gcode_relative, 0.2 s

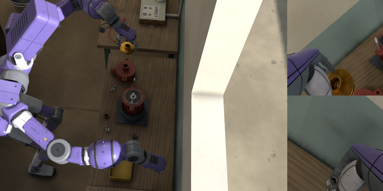R 731 -339 851, 0 0 -100, 100 0 0, 11, tips 15 27 124, 15 63 126, 7 45 63, -10 42 56. L 551 225 998, 1 0 -100, -98 17 -1, 47, tips 15 -5 124, 16 -88 126, 6 -46 62, -10 -43 56. Base. Camera 660 -949 2404, -1 54 -84, 100 7 4

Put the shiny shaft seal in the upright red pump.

T1 G91 G1 X-0.2 Y1.0 Z48.0 A0.0 B0.0 C0.0 S0.0
T1 M100 (thumb) 0.1 2.8 -0.6
T1 M100 (index) 0.8 -3.2 -1.0
T2 G91 G1 X0.0 Y0.0 Z0.0 A0.0 B0.0 C0.0 S31.8
T2 M100 (index) -0.7 -1.1 1.0
